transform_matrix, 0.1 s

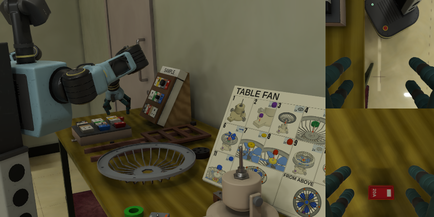R 570 83 66, 40 23 -89, 50 -87 0, 77, tips 19 -47 131, 19 47 131, -19 47 131, -19 -46 131. L 293 287 150, -13 -23 -97, -87 50 0, 78, tips 19 47 131, 19 -47 131, -19 -47 131, -19 47 131. Base. Camera -727 -1148 481, 78 58 -23, 59 -81 -6
right matrix: 0.767 0.500 0.401 0.570 0.443 -0.866 0.233 0.083 0.464 -0.001 -0.886 0.066; gripper: 0.077; thumb: 0.019 -0.047 0.131; index: 0.019 0.047 0.131; middle: -0.019 0.047 0.131; ring: -0.019 -0.046 0.131
left matrix: -0.482 -0.866 -0.131 0.293 -0.836 0.500 -0.226 0.287 0.261 0.000 -0.965 0.150; gripper: 0.078; thumb: 0.019 0.047 0.131; index: 0.019 -0.047 0.131; middle: -0.019 -0.047 0.131; ring: -0.019 0.047 0.131
base: 0.000 0.000 0.000

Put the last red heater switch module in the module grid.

right matrix: 0.769 0.492 0.408 0.571 0.435 -0.871 0.230 0.082 0.468 0.001 -0.884 0.064; gripper: 0.078; middle: -0.019 0.046 0.131
left matrix: -0.483 -0.866 -0.130 0.293 -0.836 0.500 -0.225 0.287 0.260 0.000 -0.966 0.150; ring: -0.019 0.046 0.131
